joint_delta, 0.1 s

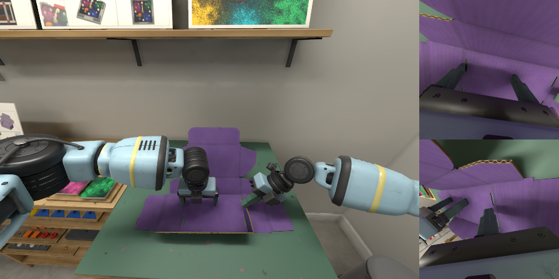R joints 110 46 -95 101 109 -51 43, 502 -107 31, -2 61 -79, 3 -79 -61, 0. L joints 120 20 -104 97 83 -75 80, 511 53 16, 13 0 -99, 1 -100 0, 100. Torso joints 384. Base. Head 2 34. Camera 209 3 486, 83 3 -55, 4 -100 0

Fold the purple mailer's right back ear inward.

R434544572402618454311500 L483503491498490519488501 B500500500 E500500
